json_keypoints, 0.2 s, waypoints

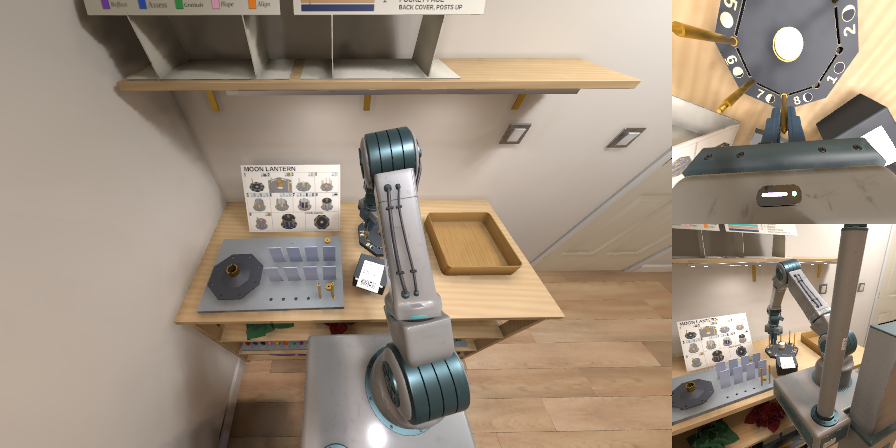R 603 8 106, 0 0 -100, -85 -53 0, 9. Base. Head -1 49. Camera 1 149 811, 66 -1 -75, -1 -100 0
{"arm": {"points": [603.4, 8.1, 226.3, 615.8, 15.5, 106.3, 590.9, 0.2, 106.3]}, "base": [0.0, 0.0, 0.000], "head": [-0.010, 0.850]}

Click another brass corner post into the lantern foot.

{"arm": {"points": [603.4, 8.0, 226.2, 623.1, 20.1, 106.2, 583.8, -4.2, 106.2]}, "head": [-0.010, 0.849]}
